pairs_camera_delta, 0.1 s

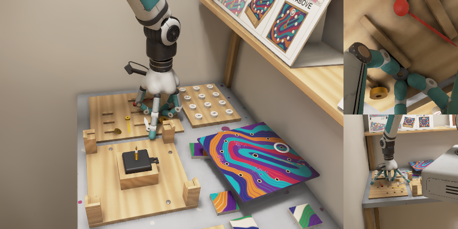R -36 -3 848, -5 80 59, 98 -7 18, 19, tips 0 -17 132, 113 -36 129, 10 14 132, -11 14 132, -112 -36 130. Base. Camera 510, 5 -80 -59

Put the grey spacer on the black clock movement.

position x=+0 y=+1 z=+0 rotation rx=+0.2 ry=+0.0 rz=+0.0 grip=-17 thumb thumb_x=+0 thumb_y=+5 thumb_z=+0 index index_x=+0 index_y=+0 index_z=+0 middle middle_x=-3 middle_y=-4 middle_z=+0 ring ring_x=+3 ring_y=-4 ring_z=+0 little little_x=-1 little_y=+0 little_z=-1 | base forward=+0 left=+0 turn_left=+0.0
